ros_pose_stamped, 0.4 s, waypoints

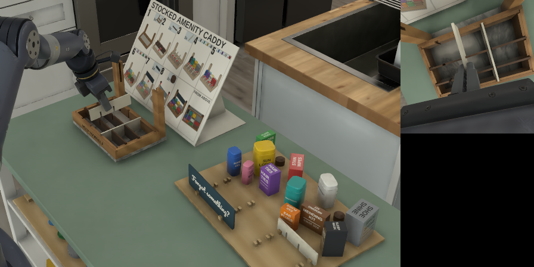R 596 416 93, 32 -2 -95, -4 -100 0, 3. Base. Camera -34 -794 963, 51 63 -59, 78 -62 0
pose: {position: {x: 0.5962, y: 0.4158, z: 0.0928}, orientation: {x: 0.986, y: -0.021, z: 0.162, w: 0.004}}
gripper: {position: 0.0031}
base: {forward: 0.0000, left: 0.0000, turn_left: 0.000}

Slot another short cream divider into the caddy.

pose: {position: {x: 0.5952, y: 0.4234, z: 0.0798}, orientation: {x: 0.987, y: -0.002, z: 0.162, w: 0.002}}
gripper: {position: 0.0001}
base: {forward: 0.0000, left: -0.0001, turn_left: 0.000}
